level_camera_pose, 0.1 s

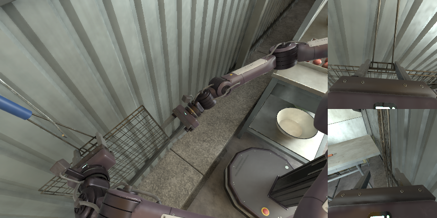R -40 623 314, -77 34 -53, -53 11 84, 70. L -268 450 198, -48 37 79, 79 -21 58, 70. Camera 1616, -7 82 57, 100 9 0
R490656328423534447447511584070 L433613299452537579579479558070

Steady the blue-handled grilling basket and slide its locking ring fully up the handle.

R490656328423534447447511584040 L436612300456538582580475555060
